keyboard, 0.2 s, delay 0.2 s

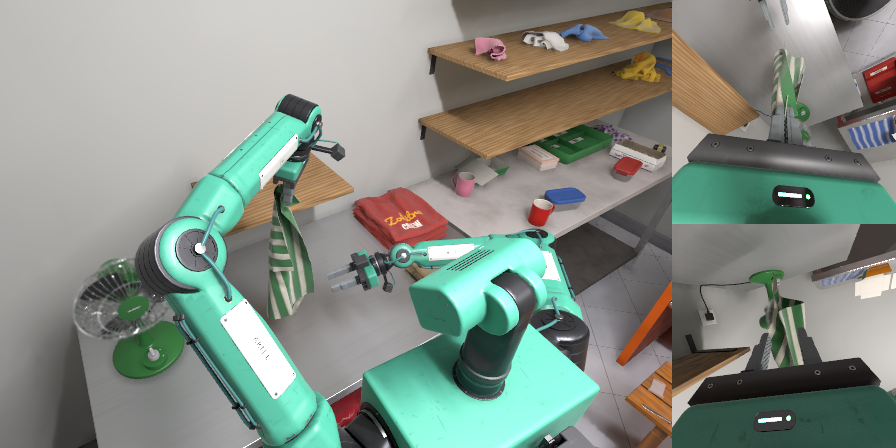R -2 868 854, -93 29 -22, 23 -2 -97, 40. L -105 539 801, -16 98 14, -24 10 -97, 2. Base. Camera 1974, 0 61 79, 100 -1 0

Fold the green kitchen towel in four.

R> a1 L> x2
